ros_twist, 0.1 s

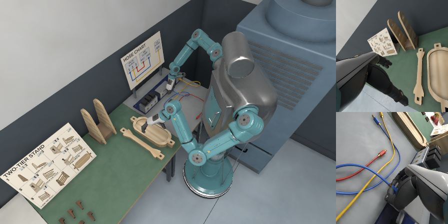R 290 -459 32, -17 -27 -95, 65 70 -31, 1, tips 19 35 106, 18 58 107, 6 45 63. L 468 63 286, 0 0 -100, -100 0 0, 96, tips 15 12 123, 21 -106 124, 4 -106 125. Base. Camera 475 750 1315, -8 -61 -79, -99 13 0

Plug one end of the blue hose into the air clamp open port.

right_twist: {linear: {x: 0.018, y: -0.023, z: -0.002}, angular: {x: 0.00, y: 0.00, z: 0.00}}
right_gripper: {position: 0.000}
right_thumb: {thumb_x: 0.000, thumb_y: 0.000, thumb_z: 0.000}
right_index: {index_x: 0.000, index_y: 0.000, index_z: 0.000}
right_middle: {middle_x: 0.000, middle_y: 0.000, middle_z: 0.000}
left_twist: {linear: {x: 0.000, y: 0.000, z: 0.000}, angular: {x: 0.00, y: 0.00, z: 0.00}}
left_gripper: {position: 0.096}
left_thumb: {thumb_x: 0.000, thumb_y: 0.000, thumb_z: 0.000}
left_index: {index_x: 0.000, index_y: 0.000, index_z: 0.000}
left_middle: {middle_x: 0.000, middle_y: 0.000, middle_z: 0.000}
cmd_vel: {linear: {x: 0.000, y: 0.000}, angular: {z: 0.00}}
